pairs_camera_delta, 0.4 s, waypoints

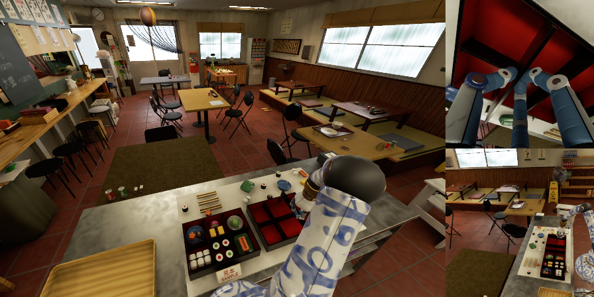R 355 306 800, -2 75 66, -95 18 -24, 2, tips 0 -12 146, 6 4 146, -6 5 146. Base. Camera 1599, 0 -84 -55

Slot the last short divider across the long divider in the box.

position x=+1 y=+7 z=-1 rotation rx=-1.0 ry=+0.4 rz=-0.6 grip=-2 thumb thumb_x=+0 thumb_y=+11 thumb_z=-5 index index_x=-12 index_y=-8 index_z=-9 middle middle_x=+12 middle_y=-8 middle_z=-8 | base forward=+0 left=+0 turn_left=+0.0
